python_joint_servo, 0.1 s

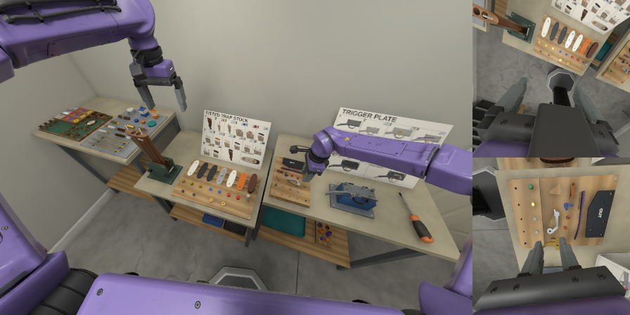R joints 113 45 49 96 84 76 -66, 531 -254 960, 1 1 -100, 100 -7 1, 33. L joints 151 25 28 76 0 -106 52, 545 263 1257, 0 0 -100, 0 -100 0, 94. Torso joints 817. Base. Camera 127 7 1529, 64 6 -77, 9 -100 0
right.servo_j([1.978, 0.789, 0.854, 1.671, 1.462, 1.334, -1.154])
right.gripper.move(0.033)
left.servo_j([2.642, 0.430, 0.495, 1.326, 0.002, -1.845, 0.907])
left.gripper.move(0.094)
torso.move(0.817)
base.move(0.000, 0.000, 0.000)

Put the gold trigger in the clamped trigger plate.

right.servo_j([2.104, 0.986, 0.759, 1.757, 1.410, 1.398, -1.288])
right.gripper.move(0.000)
left.servo_j([2.643, 0.430, 0.494, 1.327, 0.001, -1.844, 0.907])
